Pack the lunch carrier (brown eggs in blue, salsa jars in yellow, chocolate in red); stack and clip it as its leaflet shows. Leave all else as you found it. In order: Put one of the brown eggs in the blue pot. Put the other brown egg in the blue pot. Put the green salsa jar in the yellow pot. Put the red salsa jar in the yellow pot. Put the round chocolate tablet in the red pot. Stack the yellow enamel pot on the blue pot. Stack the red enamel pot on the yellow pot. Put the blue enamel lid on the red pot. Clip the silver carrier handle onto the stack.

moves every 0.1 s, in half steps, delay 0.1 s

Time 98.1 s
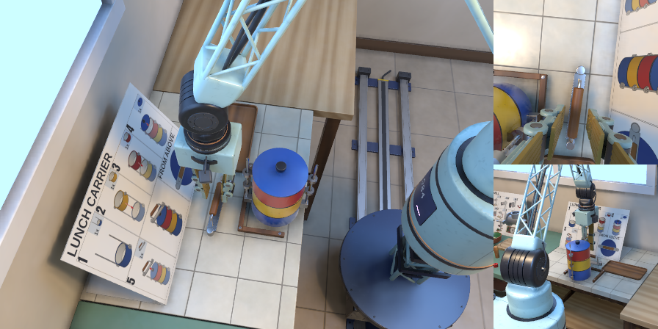C560 R484727365500600500402500518037e541539367

R500522500
R500518500
hold
R500504500
hold
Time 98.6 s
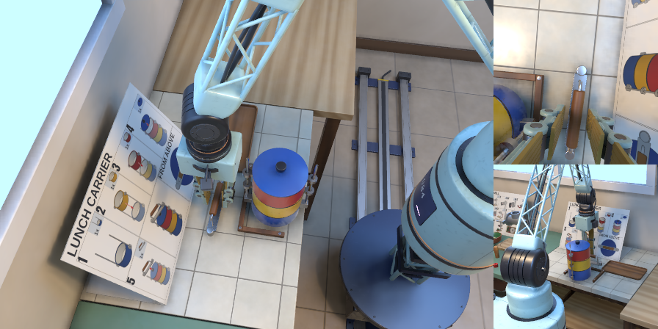C560 R484733364500600500402500518037e537543367

hold
R500500500500498500471
hold
R500500500500500500500
hold
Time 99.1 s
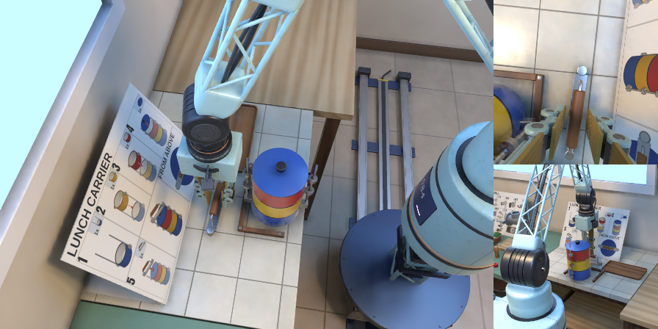C560 R484733365500600500402500517029e537543367

hold
hold
R498498501
R498488501
R500472500500502500500
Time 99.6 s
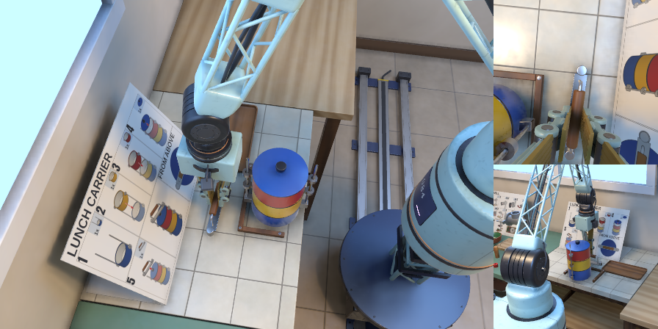C560 R483732365500600500402500518016e537542367

R502446499500508500500
R500424500500514500500
R500402500499524498500
R500392500499532498500
R500388500499536498500
